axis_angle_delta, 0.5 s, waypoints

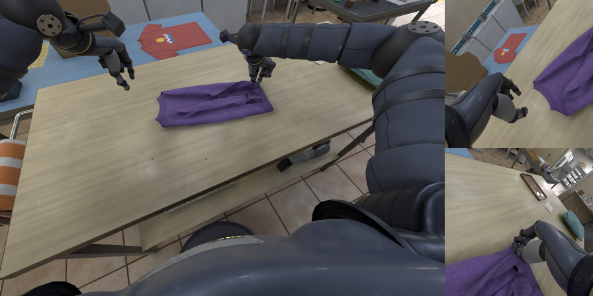R 624 -285 884, 0 0 -100, 59 -81 0, 0, tips 18 46 122, 25 53 125, 5 53 124, -10 42 56, -22 42 51. L 578 131 1002, 0 -1 -100, -96 27 0, 18, tips 15 -24 125, 15 -70 126, 7 -44 75, -10 -40 66, -22 -39 60. Base. Head -15 58. Camera 117 -18 1296, 51 -14 -85, -26 -97 0

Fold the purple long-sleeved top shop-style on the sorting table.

right position: 0.0 0.0 0.0; gripper: 2.3; thumb: -0.3 -1.9 0.3; index: -0.1 1.4 0.1; middle: 0.0 1.4 0.1; ring: 0.0 -0.3 0.9; little: 0.1 -0.2 0.6
left position: 0.0 0.0 0.0; gripper: 1.8; thumb: 0.0 0.0 0.0; index: 0.0 0.0 0.0; middle: 0.0 0.0 0.0; ring: 0.0 0.0 0.0; little: 0.0 0.0 0.0
base: 0.0 0.0 0.0
